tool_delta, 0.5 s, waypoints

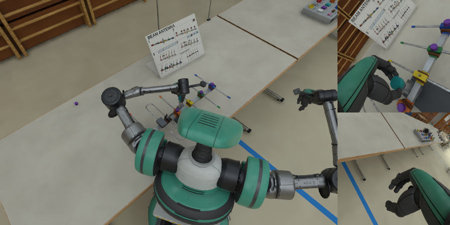R 648 919 704, 1 100 0, 32 0 95, 27, tips 15 26 124, 24 68 125, 6 68 125, -10 40 66, -22 39 60. L 53 978 814, 1 100 -2, 20 -3 -98, 26, tips 16 -26 124, 23 -67 125, 6 -67 125, -10 -43 56, -22 -42 51. Base. Camera 1157, -1 81 59, 100 2 0

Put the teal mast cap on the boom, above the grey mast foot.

R500500500500500500499t500500500i500500500m500500500r500500500l501500500 L499500526500500500485t501489498i499508498m500504498r500500500l501501501 B500500500
